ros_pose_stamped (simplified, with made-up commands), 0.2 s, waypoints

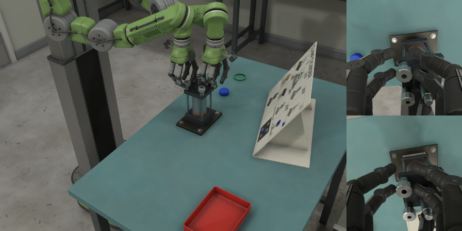R 519 -33 188, 0 -1 -100, 14 99 -1, 22, tips 18 -18 147, 18 20 147, -18 20 147, -18 -21 147. L 618 25 187, 0 0 -100, -14 -99 0, 21, tips 19 18 147, 18 -19 147, -18 -20 147, -18 21 147. Base. Camera 1219 -993 935, -49 62 -61, 81 59 -5
right_pose: {position: {x: 0.5186, y: -0.0335, z: 0.1880}, orientation: {x: 0.069, y: 0.998, z: -0.004, w: 0.003}}
right_gripper: {position: 0.0218}
right_thumb: {thumb_x: 0.0184, thumb_y: -0.0182, thumb_z: 0.1467}
right_index: {index_x: 0.0184, index_y: 0.0196, index_z: 0.1465}
right_middle: {middle_x: -0.0184, middle_y: 0.0201, middle_z: 0.1471}
right_ring: {ring_x: -0.0184, ring_y: -0.0208, ring_z: 0.1470}
left_pose: {position: {x: 0.6178, y: 0.0250, z: 0.1874}, orientation: {x: -0.997, y: 0.071, z: -0.001, w: 0.002}}
left_gripper: {position: 0.0209}
left_thumb: {thumb_x: 0.0185, thumb_y: 0.0182, thumb_z: 0.1469}
left_index: {index_x: 0.0184, index_y: -0.0187, index_z: 0.1470}
left_middle: {middle_x: -0.0184, middle_y: -0.0199, middle_z: 0.1470}
left_ring: {ring_x: -0.0184, ring_y: 0.0206, ring_z: 0.1469}
base: {forward: 0.0000, left: 0.0000, turn_left: 0.000}

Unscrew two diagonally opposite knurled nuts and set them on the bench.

right_pose: {position: {x: 0.5190, y: -0.0324, z: 0.1883}, orientation: {x: 0.100, y: 0.995, z: 0.001, w: 0.002}}
right_gripper: {position: 0.0000}
right_thumb: {thumb_x: 0.0184, thumb_y: -0.0062, thumb_z: 0.1417}
right_index: {index_x: 0.0184, index_y: 0.0016, index_z: 0.1395}
right_middle: {middle_x: -0.0184, middle_y: 0.0011, middle_z: 0.1391}
right_ring: {ring_x: -0.0184, ring_y: -0.0018, ring_z: 0.1390}
left_pose: {position: {x: 0.6182, y: 0.0246, z: 0.1875}, orientation: {x: -0.995, y: 0.101, z: -0.001, w: -0.003}}
left_gripper: {position: 0.0000}
left_thumb: {thumb_x: 0.0185, thumb_y: 0.0062, thumb_z: 0.1419}
left_index: {index_x: 0.0184, index_y: 0.0003, index_z: 0.1400}
left_middle: {middle_x: -0.0184, middle_y: -0.0009, middle_z: 0.1400}
left_ring: {ring_x: -0.0184, ring_y: 0.0016, ring_z: 0.1399}
base: {forward: 0.0000, left: -0.0001, turn_left: 0.000}
